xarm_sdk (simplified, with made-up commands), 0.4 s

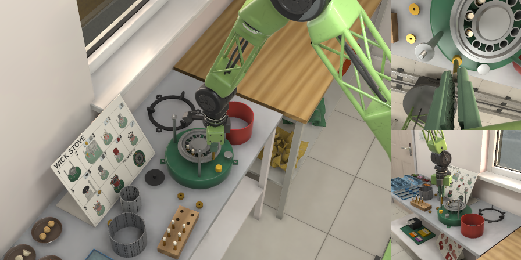R 736 -15 146, 0 0 -100, 54 -84 -1, 7. Base. Camera 246 925 1445, 33 -57 -75, -86 -51 0
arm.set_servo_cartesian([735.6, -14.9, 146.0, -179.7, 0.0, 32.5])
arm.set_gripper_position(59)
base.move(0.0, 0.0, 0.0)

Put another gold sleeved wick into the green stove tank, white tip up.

arm.set_servo_cartesian([768.9, -41.9, 134.1, -180.0, 0.1, 40.2])
arm.set_gripper_position(46)
base.move(0.0, 0.2, 0.0)
